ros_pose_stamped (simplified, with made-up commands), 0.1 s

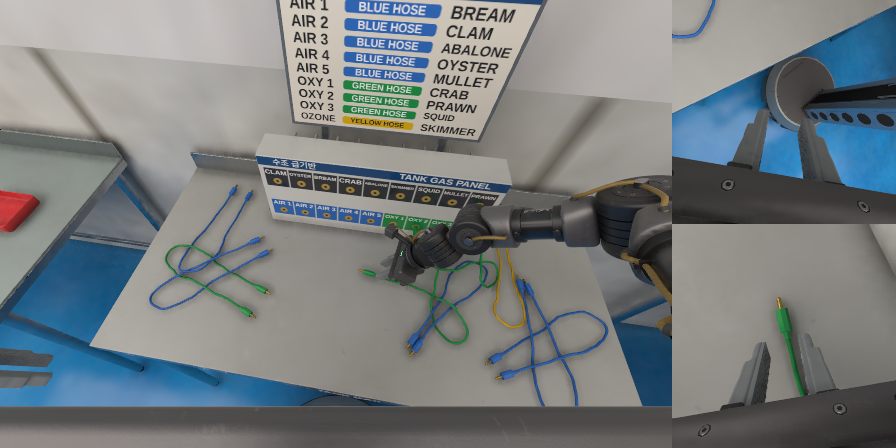R 497 -127 59, 18 45 -88, 93 -36 1, 30. L 222 491 236, 9 -54 -84, -75 -59 30, 30. Base. Head 0 54. Camera 123 0 791, 58 0 -81, 0 -100 0
right_pose: {position: {x: 0.4966, y: -0.1267, z: 0.0589}, orientation: {x: -0.797, y: -0.550, z: -0.209, w: 0.137}}
right_gripper: {position: 0.0296}
left_pose: {position: {x: 0.2216, y: 0.4908, z: 0.2363}, orientation: {x: 0.879, y: -0.383, z: 0.157, w: 0.237}}
left_gripper: {position: 0.0302}
base: {forward: 0.0000, left: 0.0000, turn_left: 0.000}
head: {pan: 0.000, tilt: 0.950}

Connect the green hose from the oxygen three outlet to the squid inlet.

right_pose: {position: {x: 0.5051, y: -0.1116, z: 0.0349}, orientation: {x: -0.790, y: -0.564, z: -0.197, w: 0.142}}
right_gripper: {position: 0.0256}
left_pose: {position: {x: 0.2217, y: 0.4910, z: 0.2362}, orientation: {x: 0.879, y: -0.383, z: 0.157, w: 0.237}}
base: {forward: 0.0001, left: 0.0000, turn_left: 0.000}
head: {pan: -0.002, tilt: 0.952}
